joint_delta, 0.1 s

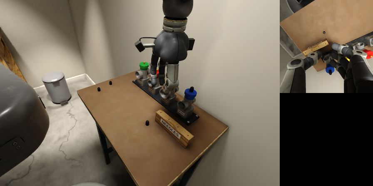R joints 26 26 11 122 -16 36 -64, 494 -123 194, 3 2 -100, 72 69 3, 27, tips 0 -26 176, 30 24 178, 0 24 178, -30 24 178. Torso joints 886. Camera 118 -279 458, 65 45 -61, 58 -81 3

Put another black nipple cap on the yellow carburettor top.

R497534512544463424444499t500500500i500500500m500499500r500500500
